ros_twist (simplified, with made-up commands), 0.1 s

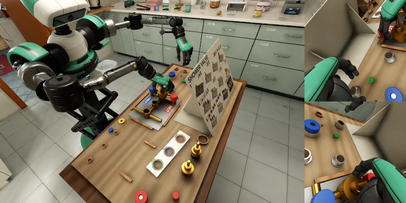R 536 49 76, 0 -1 -100, 88 47 0, 60, tips 15 9 125, 23 84 126, 6 84 126, -10 41 63, -21 39 58. L 596 272 144, 0 0 -100, -70 71 0, 47, tips 15 -15 124, 23 -77 125, 6 -78 125, -10 -40 66, -21 -39 59. Base. Camera 738 -545 604, -30 66 -69, 94 34 -8

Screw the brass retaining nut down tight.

right_twist: {linear: {x: 0.000, y: 0.003, z: 0.004}, angular: {x: 0.05, y: 0.03, z: 1.53}}
right_gripper: {position: 0.060}
right_thumb: {thumb_x: 0.000, thumb_y: 0.000, thumb_z: 0.000}
right_index: {index_x: 0.000, index_y: 0.000, index_z: 0.000}
right_middle: {middle_x: 0.000, middle_y: 0.000, middle_z: 0.000}
right_ring: {ring_x: 0.000, ring_y: 0.000, ring_z: 0.000}
right_little: {little_x: 0.000, little_y: 0.003, little_z: 0.011}
left_twist: {linear: {x: 0.000, y: 0.000, z: 0.000}, angular: {x: 0.00, y: 0.00, z: 0.00}}
left_gripper: {position: 0.047}
left_thumb: {thumb_x: 0.000, thumb_y: 0.000, thumb_z: 0.000}
left_index: {index_x: 0.000, index_y: 0.000, index_z: 0.000}
left_middle: {middle_x: 0.000, middle_y: 0.000, middle_z: 0.000}
left_ring: {ring_x: 0.000, ring_y: 0.000, ring_z: 0.000}
left_little: {little_x: 0.000, little_y: 0.000, little_z: 0.000}
cmd_vel: {linear: {x: 0.000, y: 0.000}, angular: {z: 0.00}}
